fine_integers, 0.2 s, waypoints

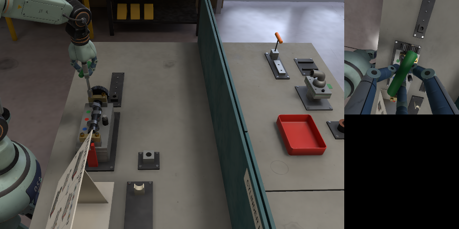R 261 253 248, -3 12 -99, 95 -30 -7, 4, tips 0 -12 147, 10 6 147, -5 4 146. Base. Camera 497 -758 977, 6 73 -68, 100 -6 3
26071,25321,24809,-24473,-17801,-702,390,0,-1204,14676,950,569,14652,-538,406,14622,0,0,0

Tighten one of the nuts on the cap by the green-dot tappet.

25922,25295,24809,-28124,-11524,-1100,0,100,199,13938,-156,-638,13837,-171,-24,14388,5,24,0
